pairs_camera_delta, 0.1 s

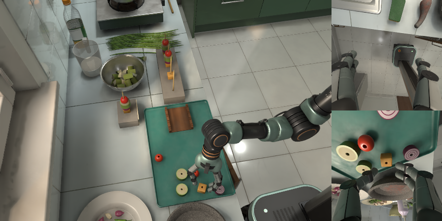R 134 263 972, -9 82 57, 95 23 -20, 39, tips 0 -29 145, 12 27 147, -12 27 147. L 383 519 524, 3 56 83, -23 -80 55, 126, tips 0 75 145, 12 -74 147, -12 -74 147. Base. Camera 1014, -3 -56 -82

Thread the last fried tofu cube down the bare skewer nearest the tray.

R: position x=-1 y=-1 z=+2 grip=+1 thumb thumb_x=+0 thumb_y=+0 thumb_z=+0 index index_x=+0 index_y=+0 index_z=+0 middle middle_x=+0 middle_y=+0 middle_z=+0 | L: position x=+0 y=+0 z=+0 | base forward=+0 left=+0 turn_left=+0.0
